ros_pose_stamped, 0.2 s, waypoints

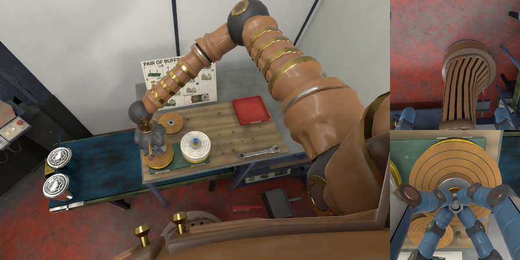R 508 48 176, 0 0 -100, 79 62 0, 15, tips 0 -18 178, 18 -1 179, 1 17 177, -16 0 176. L -32 668 359, 0 0 -100, 82 58 0, 195, tips 0 110 179, 110 0 179, 0 -110 179, -110 0 179. Base. Head -17 60. Camera 100 -15 990, 47 -15 -87, -29 -96 0
right_pose: {position: {x: 0.5076, y: 0.0478, z: 0.1755}, orientation: {x: 0.438, y: 0.899, z: -0.001, w: 0.001}}
right_gripper: {position: 0.0154}
right_thumb: {thumb_x: 0.0000, thumb_y: -0.0176, thumb_z: 0.1781}
right_index: {index_x: 0.0183, index_y: -0.0014, index_z: 0.1785}
right_middle: {middle_x: 0.0007, middle_y: 0.0175, middle_z: 0.1774}
right_ring: {ring_x: -0.0158, ring_y: 0.0002, ring_z: 0.1763}
left_pose: {position: {x: -0.0322, y: 0.6685, z: 0.3589}, orientation: {x: -0.460, y: -0.888, z: 0.001, w: 0.001}}
left_gripper: {position: 0.1954}
left_thumb: {thumb_x: 0.0000, thumb_y: 0.1098, thumb_z: 0.1788}
left_index: {index_x: 0.1099, index_y: 0.0000, index_z: 0.1788}
left_middle: {middle_x: 0.0000, middle_y: -0.1098, middle_z: 0.1788}
left_ring: {ring_x: -0.1098, ring_y: 0.0000, ring_z: 0.1788}
base: {forward: 0.0000, left: 0.0000, turn_left: 0.000}
head: {pan: -0.298, tilt: 1.050}

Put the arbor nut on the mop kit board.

right_pose: {position: {x: 0.5080, y: 0.0482, z: 0.1860}, orientation: {x: 0.442, y: 0.897, z: 0.000, w: 0.001}}
right_gripper: {position: 0.0008}
right_thumb: {thumb_x: -0.0005, thumb_y: -0.0093, thumb_z: 0.1735}
right_index: {index_x: 0.0060, index_y: 0.0016, index_z: 0.1716}
right_middle: {middle_x: 0.0028, middle_y: 0.0058, middle_z: 0.1710}
right_ring: {ring_x: -0.0061, ring_y: -0.0015, ring_z: 0.1713}
left_pose: {position: {x: -0.0322, y: 0.6682, z: 0.3591}, orientation: {x: -0.460, y: -0.888, z: 0.001, w: 0.001}}
